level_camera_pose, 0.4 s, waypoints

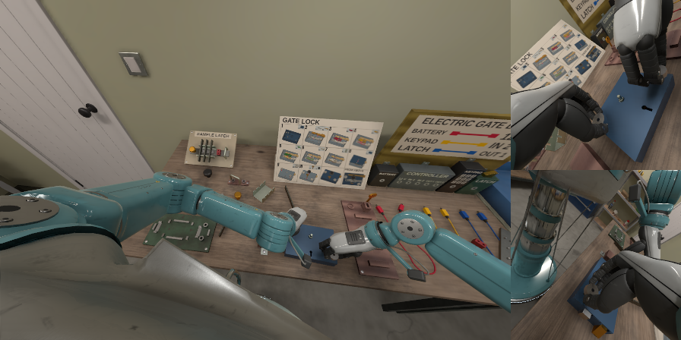R 237 553 150, 0 100 -1, -99 0 11, 19, tips 15 29 124, 21 63 125, 4 61 125. L 126 552 227, 6 100 2, -59 5 -81, 19, tips 15 -30 124, 21 -64 125, 3 -64 125. Base. Camera 620, 0 75 67, 100 0 0
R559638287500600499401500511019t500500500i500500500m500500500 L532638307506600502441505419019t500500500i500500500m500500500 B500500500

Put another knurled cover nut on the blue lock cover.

R559641287500600499401500511004t502522493i500486496m501492497 L532641307507600502442506419004t502478493i499514496m501508497
